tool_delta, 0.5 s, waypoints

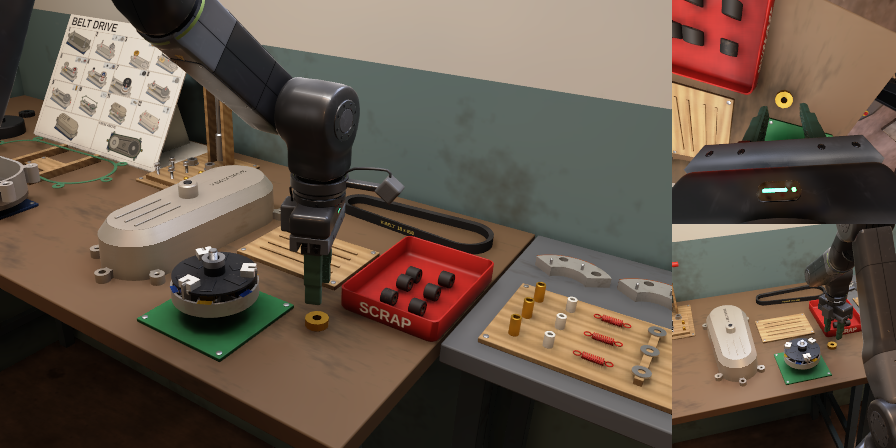R -13 431 716, 0 100 0, -19 0 -98, 44. Camera 497, 1 43 90, 100 -2 0

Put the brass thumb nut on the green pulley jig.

R499500551500500500500
